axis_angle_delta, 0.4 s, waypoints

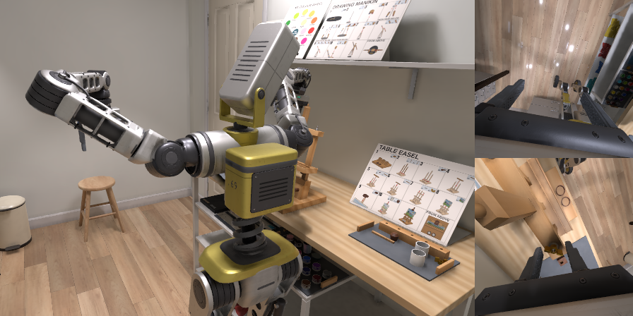R 417 -524 350, 0 21 -98, 28 94 20, 44. L 382 315 330, 0 0 -100, 0 -100 0, 110. Base. Camera -727 494 612, 81 -51 -29, -53 -85 3

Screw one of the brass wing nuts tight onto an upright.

right position: 0.0 0.0 0.0; rotation: 0.00 -0.21 0.98 37.4; gripper: 0.4
left position: 0.0 0.0 0.0
base: 0.0 0.0 0.0
